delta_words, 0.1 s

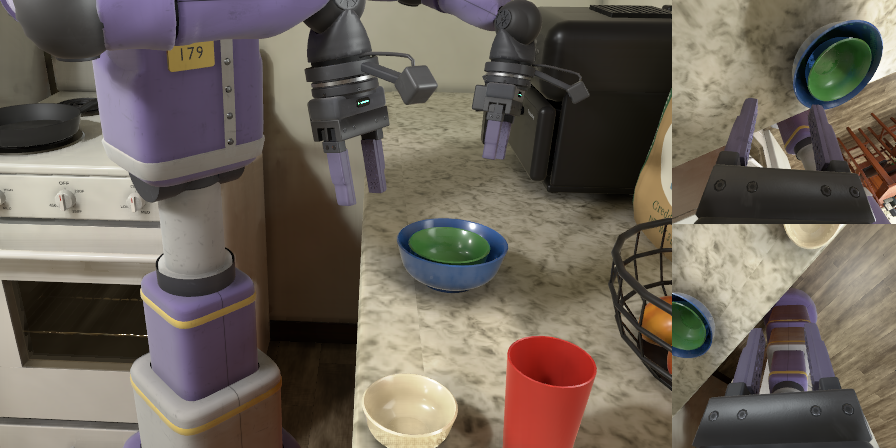R 27 233 597, 18 97 -15, -69 1 -72, 35. L 231 291 891, -13 96 -24, -46 -27 -85, 45. Camera 1363, 0 42 91, 100 -1 0

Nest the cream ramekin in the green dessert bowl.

R left 1 down 37 near 35 tipnear 3 ccw 2 tipright 4 L right 35 up 13 away 36 tipaway 0 open 23
